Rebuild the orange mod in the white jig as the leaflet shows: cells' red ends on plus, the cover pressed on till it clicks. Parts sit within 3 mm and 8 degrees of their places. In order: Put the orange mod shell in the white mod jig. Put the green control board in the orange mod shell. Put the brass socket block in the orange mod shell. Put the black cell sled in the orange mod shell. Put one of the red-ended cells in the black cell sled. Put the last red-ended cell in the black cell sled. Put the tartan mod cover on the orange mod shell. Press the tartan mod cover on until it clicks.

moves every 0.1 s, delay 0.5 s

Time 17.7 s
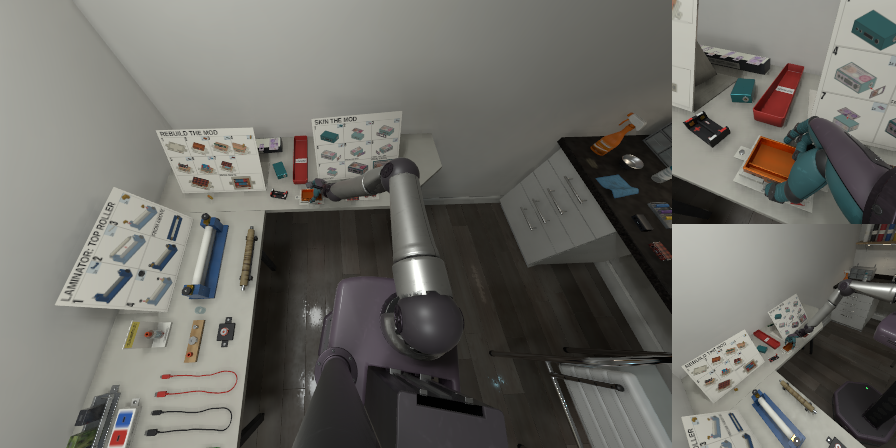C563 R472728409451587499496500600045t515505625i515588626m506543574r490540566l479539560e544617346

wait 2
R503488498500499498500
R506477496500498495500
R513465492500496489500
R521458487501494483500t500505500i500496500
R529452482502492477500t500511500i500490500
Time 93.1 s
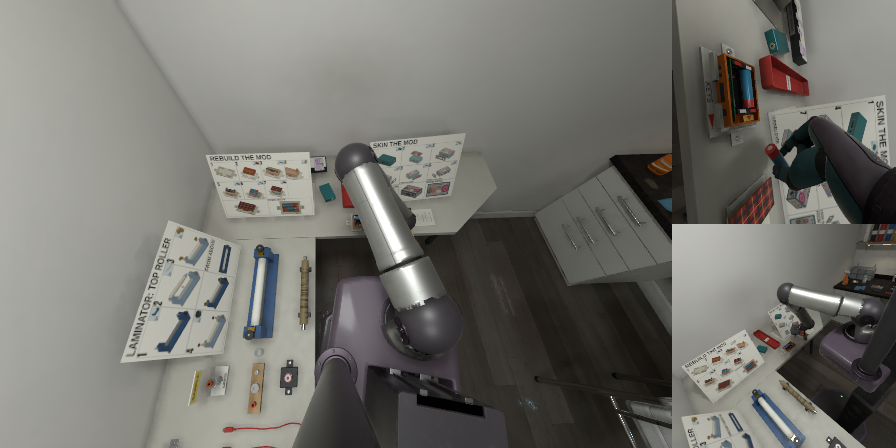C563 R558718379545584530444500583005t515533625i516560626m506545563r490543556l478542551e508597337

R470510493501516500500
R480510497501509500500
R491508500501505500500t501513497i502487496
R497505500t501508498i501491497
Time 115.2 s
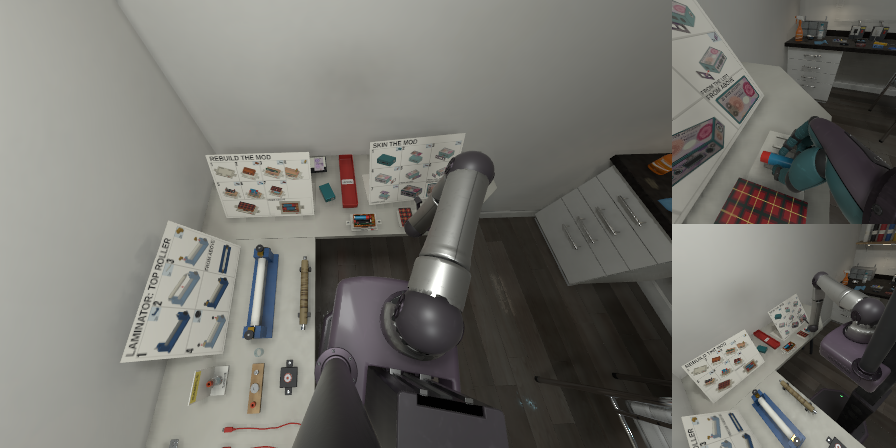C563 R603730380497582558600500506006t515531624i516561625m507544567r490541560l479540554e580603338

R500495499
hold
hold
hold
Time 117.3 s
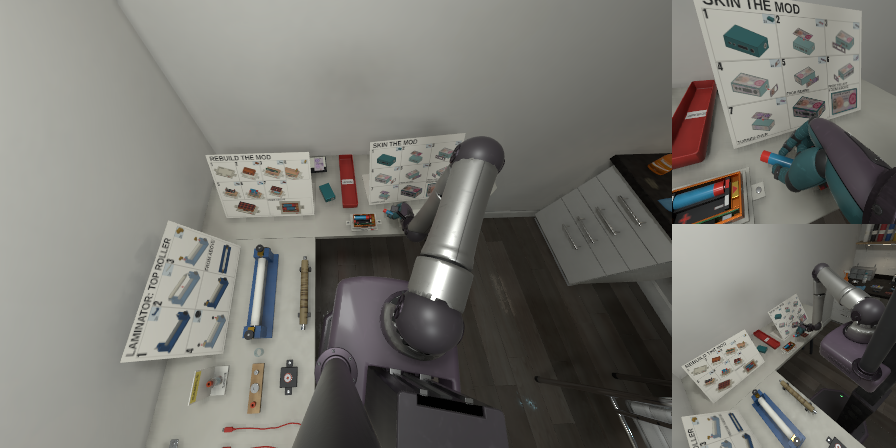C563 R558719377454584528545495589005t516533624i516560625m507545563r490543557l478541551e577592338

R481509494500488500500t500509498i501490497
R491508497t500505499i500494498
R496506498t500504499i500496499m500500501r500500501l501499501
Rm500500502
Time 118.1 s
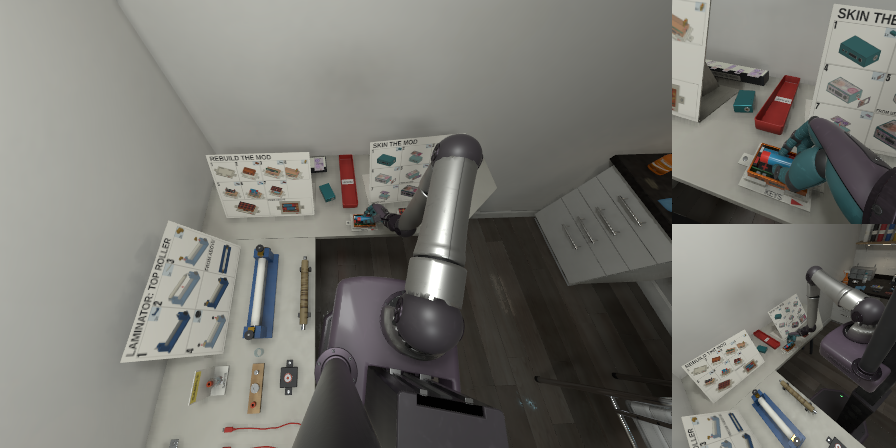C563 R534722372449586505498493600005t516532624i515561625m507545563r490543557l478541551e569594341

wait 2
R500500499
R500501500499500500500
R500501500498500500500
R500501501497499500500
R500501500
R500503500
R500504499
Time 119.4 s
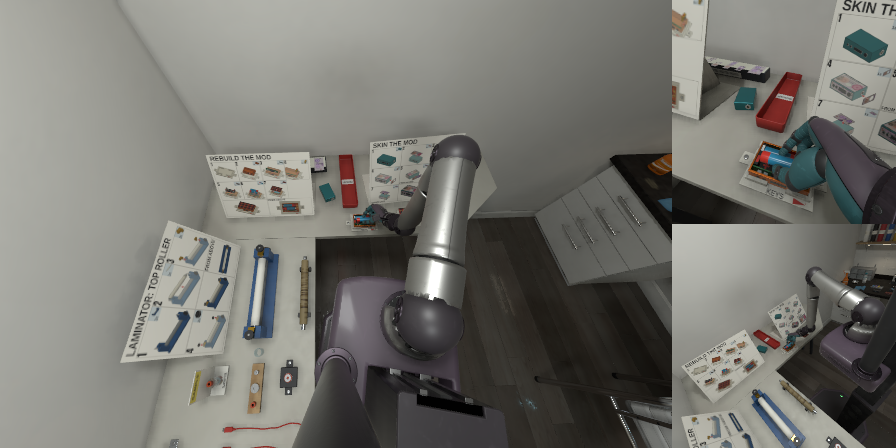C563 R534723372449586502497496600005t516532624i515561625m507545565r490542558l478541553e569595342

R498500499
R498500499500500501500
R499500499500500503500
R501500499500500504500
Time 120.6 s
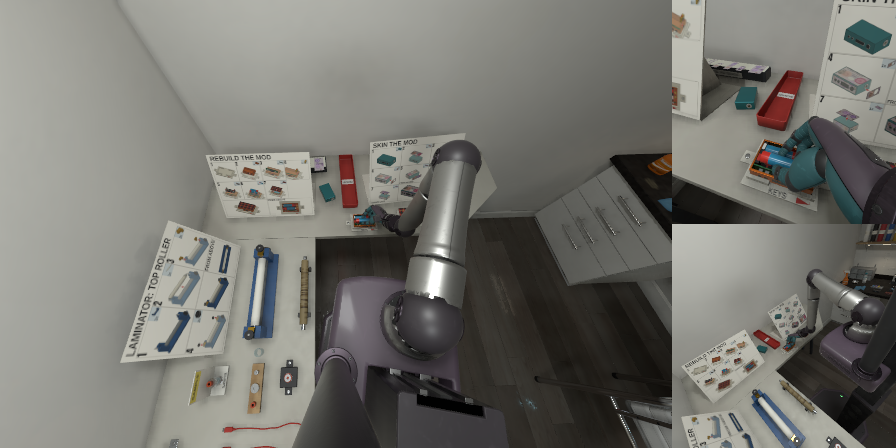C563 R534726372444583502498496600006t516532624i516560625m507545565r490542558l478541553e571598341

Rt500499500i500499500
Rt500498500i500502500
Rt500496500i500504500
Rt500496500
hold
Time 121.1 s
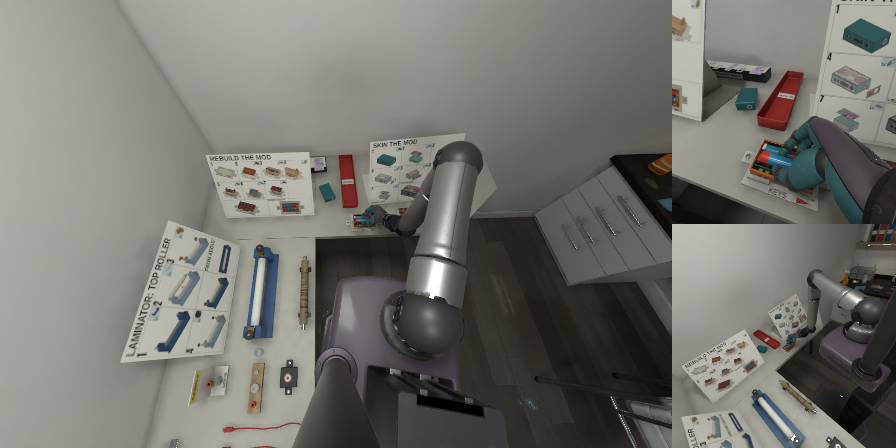C563 R534725372443582502498496600006t516531624i516560625m507545565r490542558l478541553e572599341

Rt500497500
Rt500497500
hold
Rt500497501
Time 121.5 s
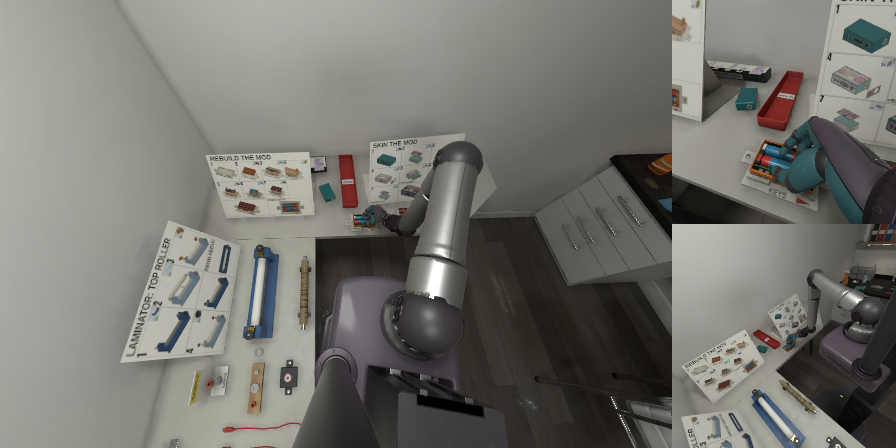C563 R534725372443582502498496600010t516529624i516564625m507545566r490542558l478541553e572599341

Rt500496501
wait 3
R500498498t499495501
R500497498
R500496499
hold
R500497499
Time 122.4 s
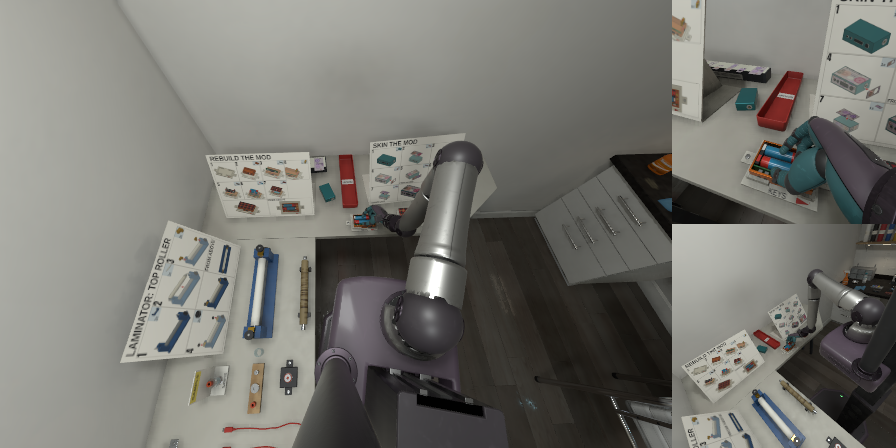C563 R534725372443582502498496600012t516528624i516565625m507545566r490542558l478541553e572598341

hold
hold
Rt500502499i500501500m500500502r500500502l500500502
Rt500503499r500498503l501498503
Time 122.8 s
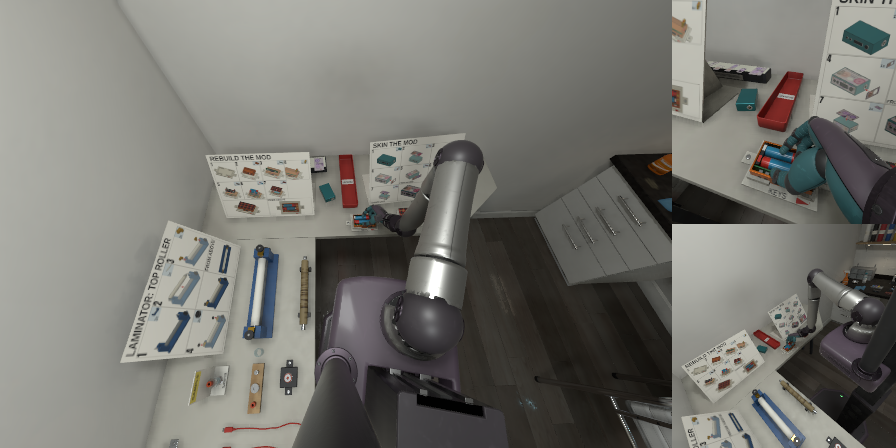C563 R534724372443582502498496600014t516526625i516565625m507545566r490542558l478541553e572598341

Ri500502500m500498505r500497504l501498503
Rr500498504l501499503
Rt500501500m499499504r500500502l500500502
Rr500500502l500500502
Rm500500502r500500502l500500502
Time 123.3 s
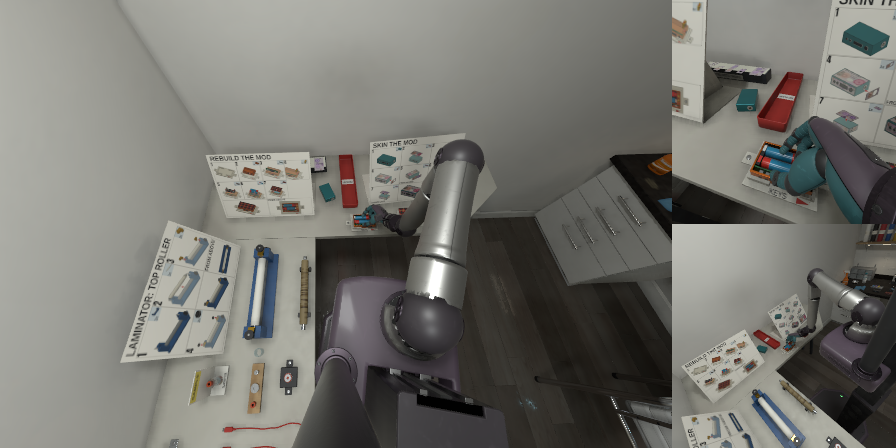C563 R533724372443582502498496600015t515525624i516566625m507545567r490541560l478540555e572597341

R501498499500501500500m500500502r500500502
R505490500500503502500r500501501
R511482502500507505500m500501502r500501501l500500501
R521479505501513510500m500501501
R530483507502519514500t499493500i499507500
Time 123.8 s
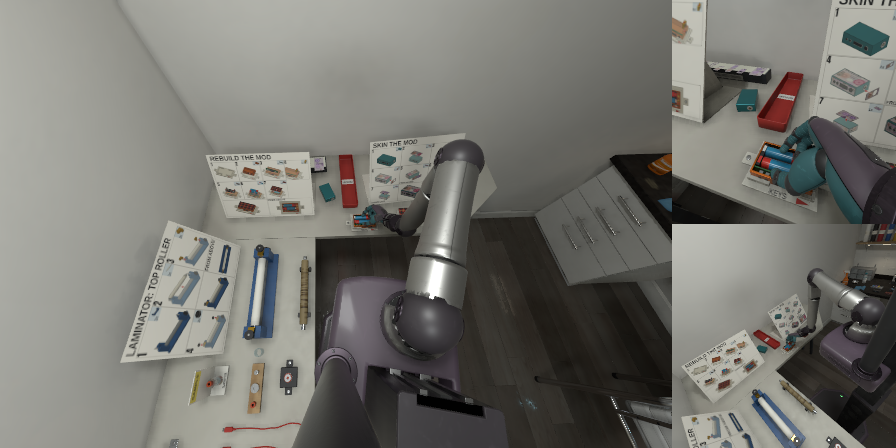C563 R533724372443582502498496600013t516527624i516567625m506543572r490539565l479539559e572597341

R539489509503525517500t499481500i499519500
R545495511504529519500t500476500i500524500
R552500513505532518500i500517500
R556503513505533516500
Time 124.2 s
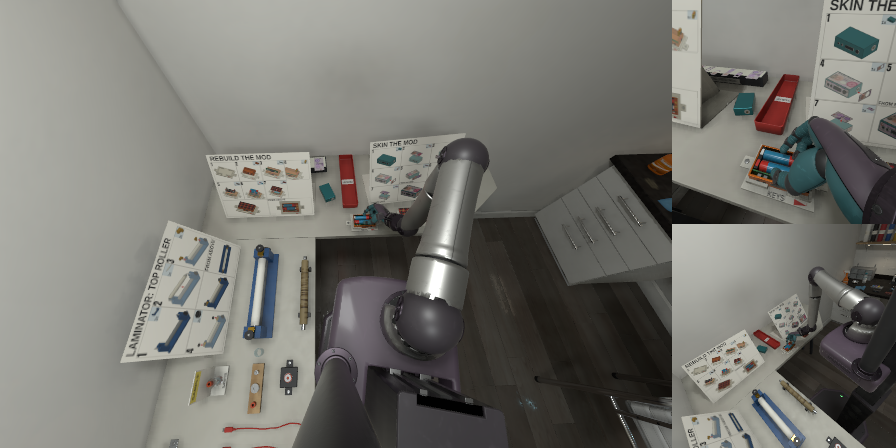C563 R536720373440580506504496600013t516527624i516567625m506543574r490540566l479539560e575595339

R561505511504535510500i500502500
R562506507501536504500t500499500e519512488
R556505500496537498500
R547503493491537494500
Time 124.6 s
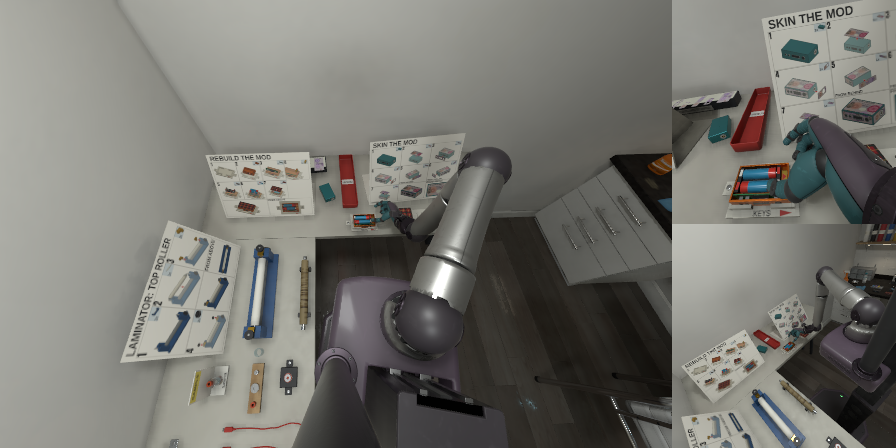C563 R549717378431566528535496594047t515504624i515590625m506544574r490540566l478539560e588599334

R535501487488536492500
R526499484486536492500
R519499483486534493500
R514500483486533494500
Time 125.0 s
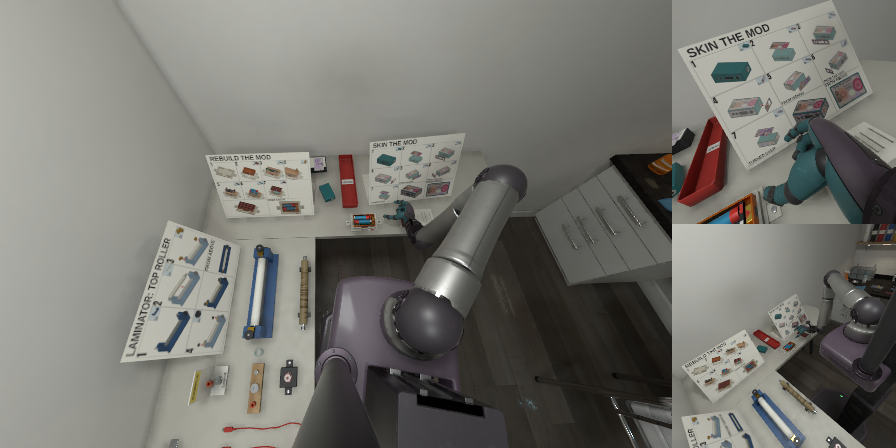C563 R569718382442560555568499573051t515501624i515592625m506544574r490540566l478539560e596604329

R510502484487529496500
R506504486489524497500
R504506490492517498500
R502507494494511499500
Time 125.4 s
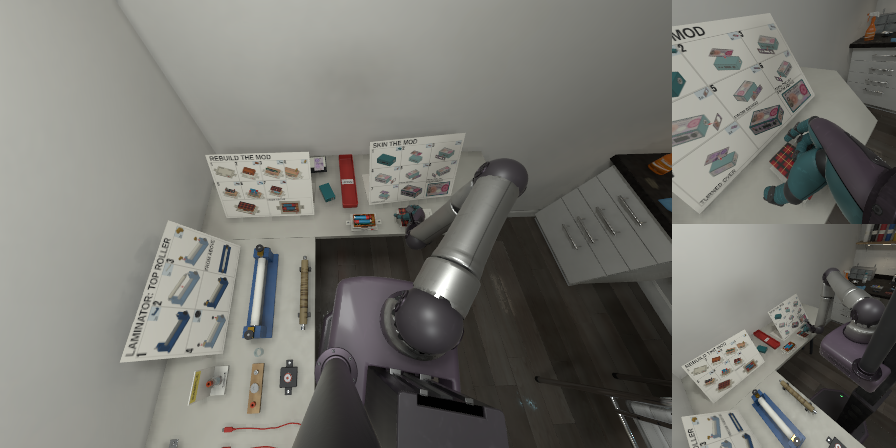C563 R581719379472572564591500540051t515501624i515592625m506544574r490540566l478539560e592599331

R501506496
R500504498498504500500
R500502498
hold
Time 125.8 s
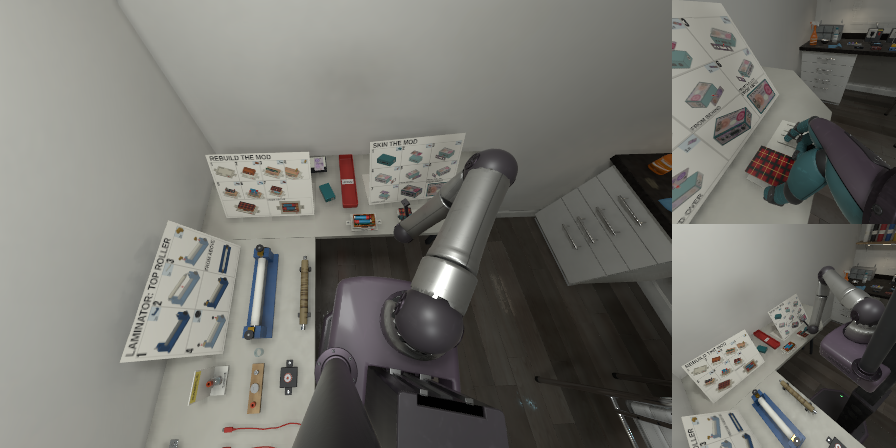C563 R585721374494581559599500511051t515501624i515592625m506544574r490540566l478539560e586597335

hold
hold
hold
hold
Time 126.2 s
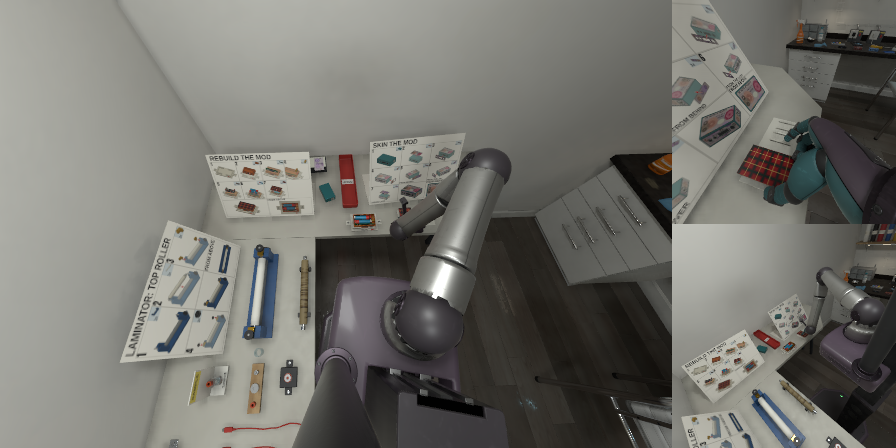C563 R586722373496582557600500507051t515501624i515592625m506544574r490540566l478539560e585598336

hold
R501504502
R501510505501499500500
R501515508
R500518510
R500516510
R500514509
R500509507
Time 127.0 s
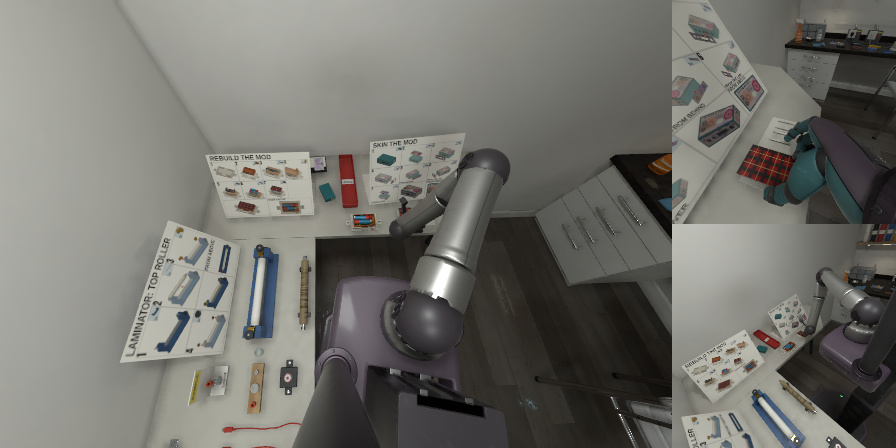C563 R586724374496582557600500507051t515501624i515592625m506544574r490540566l478539560e585599336

R500506504
hold
hold
hold
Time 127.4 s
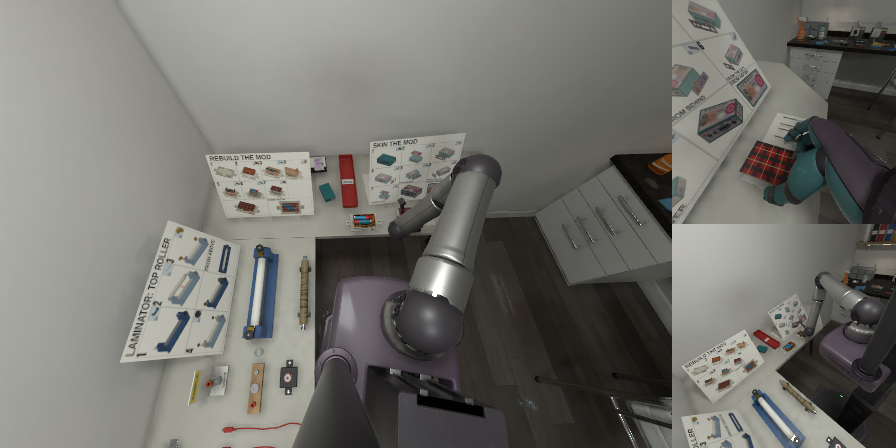C563 R586729377496582557600500507051t515501624i515592625m506544574r490540566l478539560e584605337

Rt500506500i500495500
hold
Rt500506500i500495500
Rt500505500i500495500
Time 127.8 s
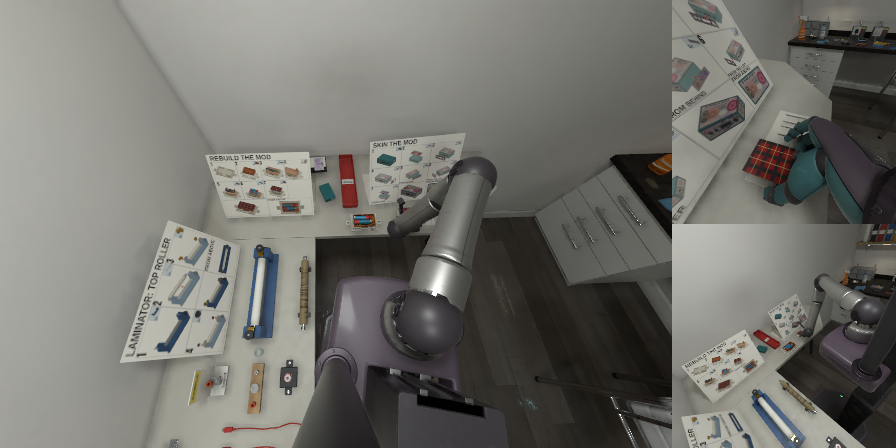C563 R586731379496582557600500507051t515501624i515592625m506544574r490540566l478539560e584606337

Rt500505500i500495500
Rt500504500i500495500
Rt500504500i500495500
Rt500502500i500498500
Rt500506500i500494500m500500498r500500498l500500498
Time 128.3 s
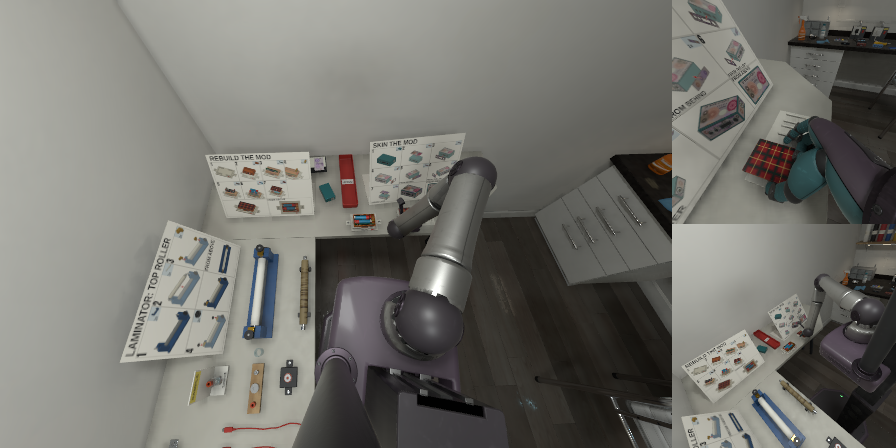C563 R586731379496582557600500507042t515508624i515586625m506544574r490540566l478539560e584606337

Rt501511499i501490499m500500497r500500497l501500497
Rt501512499i501489499m500500497
Rt501513499i501488499m500500497r500500497l501501497
Rm500500497r500500497
R500498499m500500497l501500498
R500495499i501488499m500500497r500500497l500500498
R500491499
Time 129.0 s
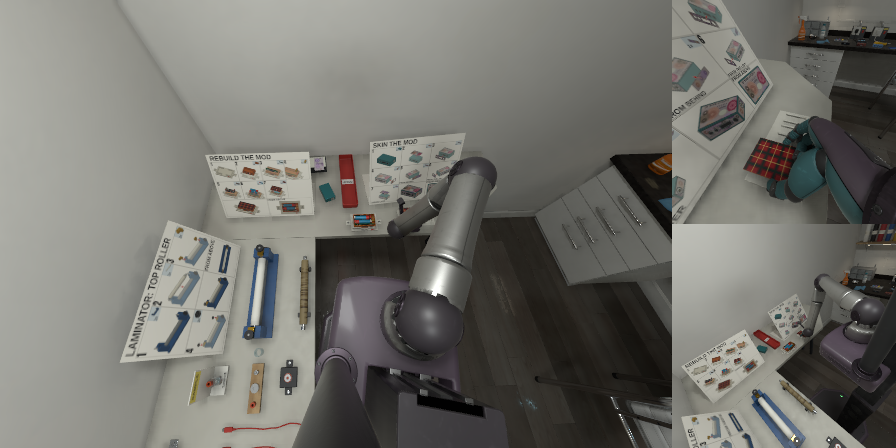C563 R586731379496582557600500507036t515511624i515582625m506544572r490540564l479539558e584606337

R500487499m500500497r500501497l500500498
R500485499
R500485499m500500497r500501498l500501498
R500487500
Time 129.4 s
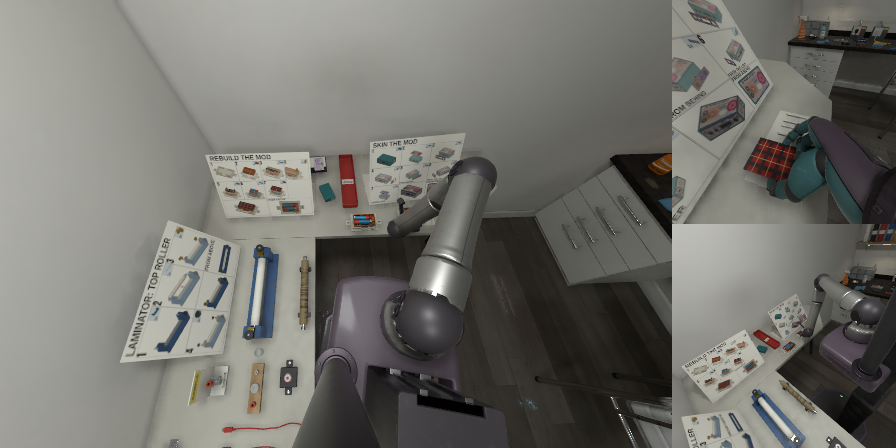C563 R586731379496582557600500507036t515512624i515582625m506544568r490540561l479540555e584606337

R500490500
R499494499m500501499r499501499l500501499
R500496499
hold
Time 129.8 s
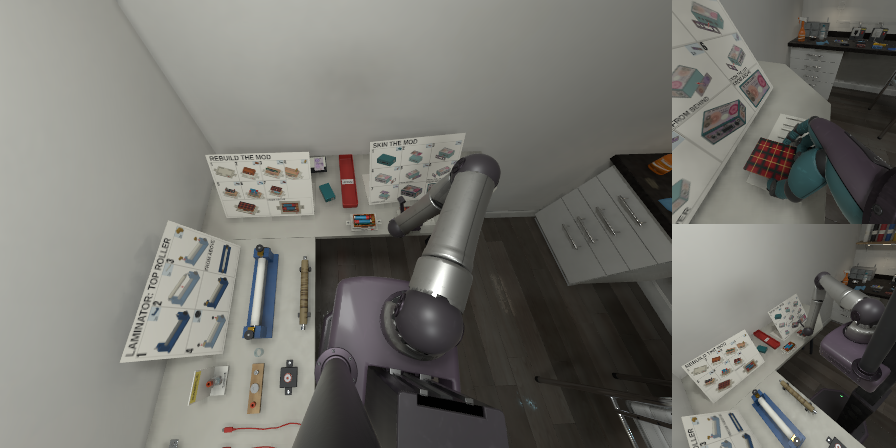C563 R586727378496582557600500507036t515512624i515582625m506544565r490541558l479540553e584602337

hold
hold
R495494501500494500500
R490489503500488500500
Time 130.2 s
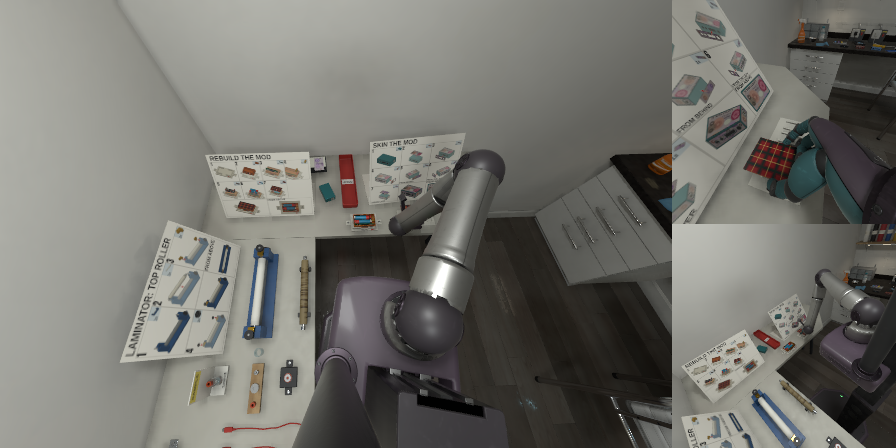C563 R586724379496582557600500507036t515512624i515582625m506544563r490542556l478541551e584600336

R483488505500480500500
R477490506500474500500
R471494506500468500500
R466496504500464500500
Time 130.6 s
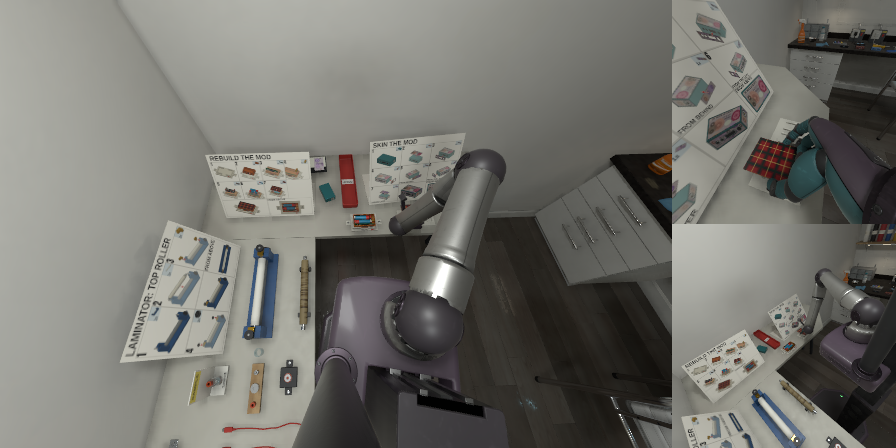C563 R586723379495582557600500508036t515512624i515582625m506545563r490542556l478542551e584599336

R463497502500462499500
R461497500501461499500
R458498498501460500500
R456499495501460500500
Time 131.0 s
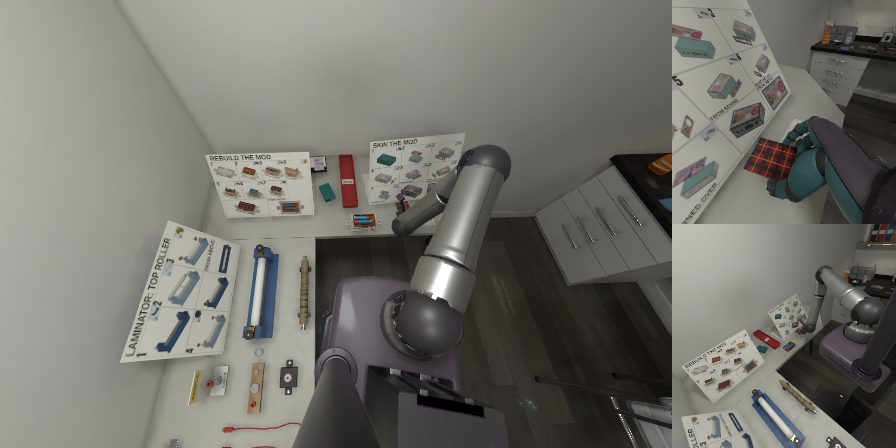C563 R578720381481582554594500534036t515512624i515582625m506545563r490542556l478542551e584595336

R453500491501460500500
R450500489501460500500
R450501487501461500500
R453502487501463500500
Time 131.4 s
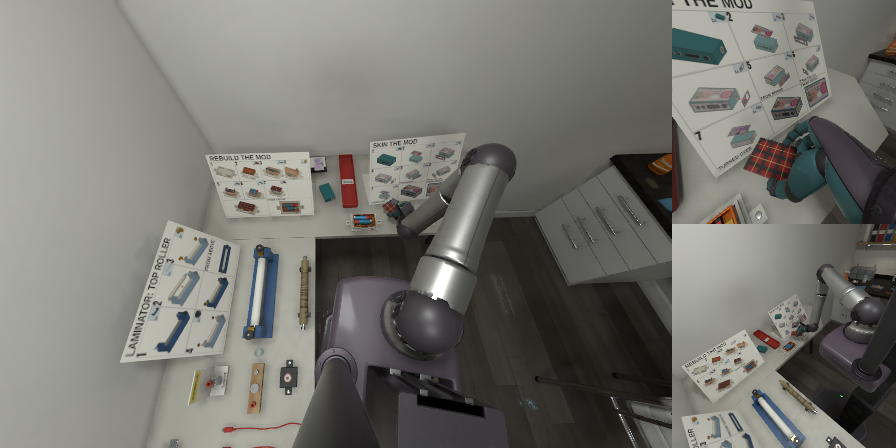C563 R565720381461582542572499570036t515512624i515582625m506545563r490542556l478542551e586594334

R460505488501467500500
R468507490500472500500
R479510493500481500500
R488511495500488500500
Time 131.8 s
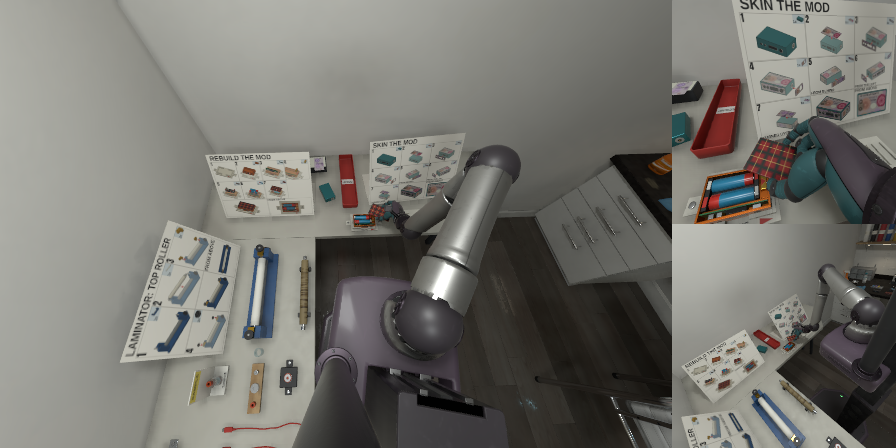C563 R548720378447582521534498594036t515512624i515582625m506545563r490542556l478542551e587594334

R494509497
R497506498500497500500
hold
hold
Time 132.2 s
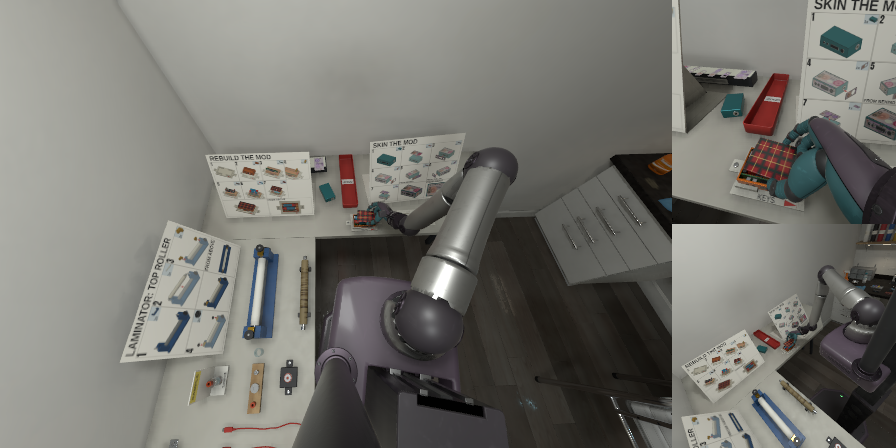C563 R537722374443582503502497600036t515512624i515582625m506545563r490542556l478542551e587597334

hold
hold
hold
hold
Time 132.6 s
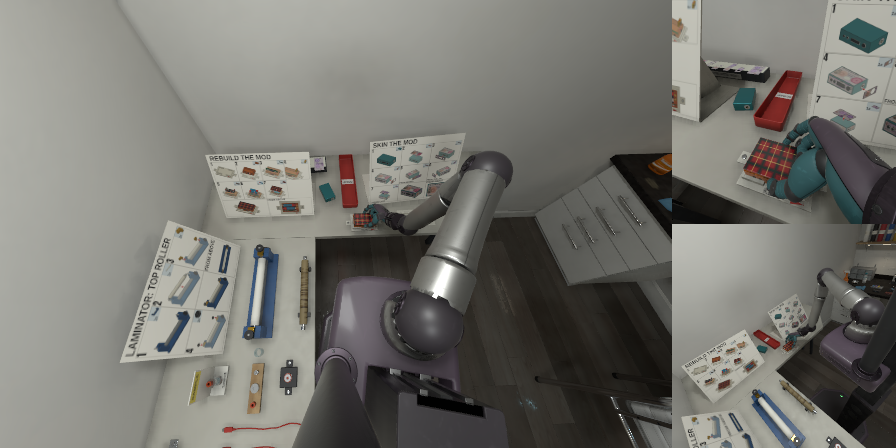C563 R535725373443582500497497600036t515512624i515582625m506545563r490542556l478542551e587600335

hold
R500500500
R499501501
R499502501500499501500
hold
R500501500
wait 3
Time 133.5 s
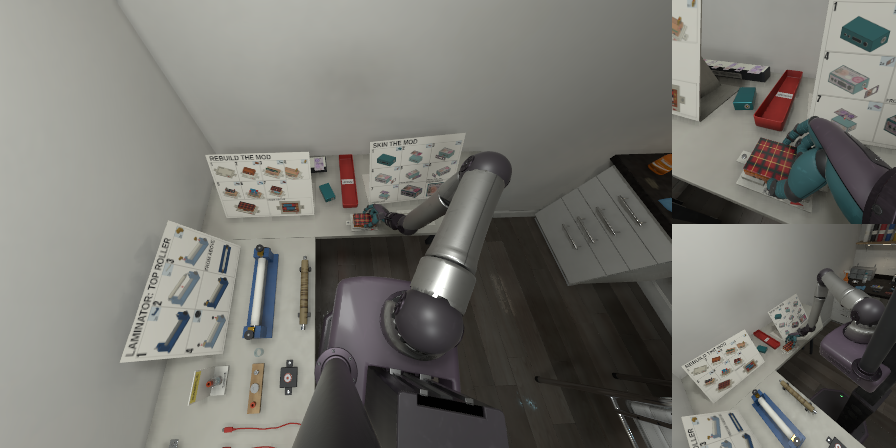C563 R535725374443582500496497600036t515512624i515582625m506545563r490542556l478542551e587600335

hold
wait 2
Rt501509499i501491499r500501500
Rt500503500i500497500
Rt500499500i500501500r500499500
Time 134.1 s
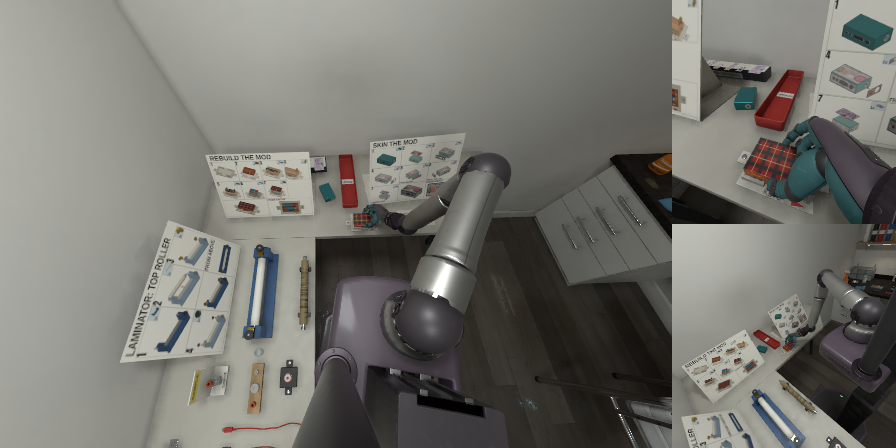C563 R535726374442582500496498600037t515511624i515582625m506545563r490542556l478542551e587601335

Rt500497500i500503500r500499500
Rt500495500i500505500
Rt500495500i500505500m500499505r500500503l500499504
Rt500497500i500503500m500498507r500499504l500499503
Rt500499500m500499508r500499507l501498506
Rm500500506l500500503
Rm500501504r500500504l500500503
R500499498r500500502l500500502
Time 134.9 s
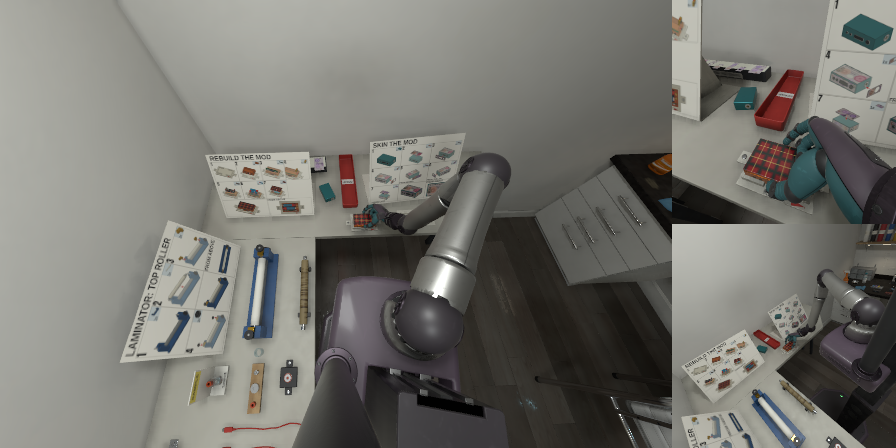C563 R535726374442582500496498600044t515507624i515587625m506544564r490541557l478541552e587601335

R500498498m500500501r500500502
R501496499m500500501
R501494499l501500501
R500493499
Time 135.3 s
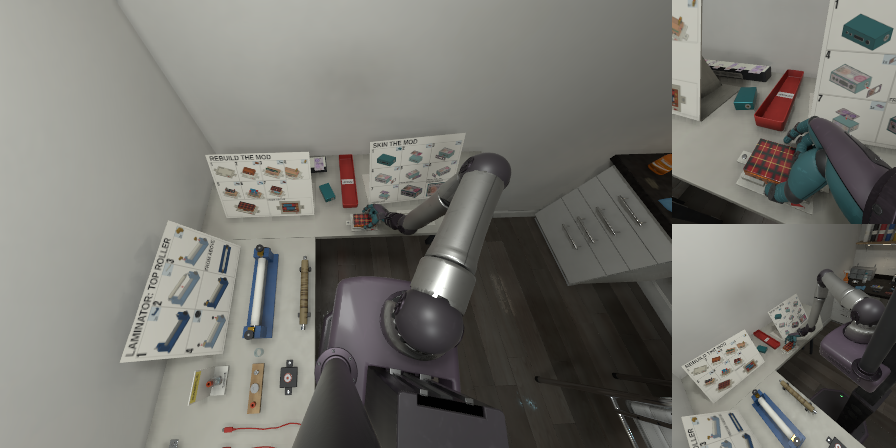C563 R535726374442582500496498600045t515505624i515588625m506543572r490540563l478540557e587601335

R500492499
R500491499t500506500i500494500
Rt500512500i500488500
Ri500488500
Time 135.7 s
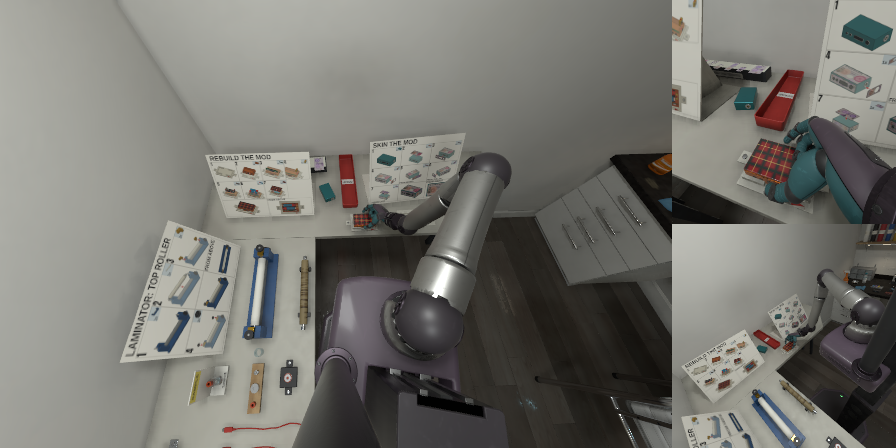C563 R535725374442582500496498600045t515505624i515588625m506544574r490540566l478540558e587600335

R499498499t500510500i500488500
Rt500509500i500490500
Rt500509500i500495500
Rt500499500
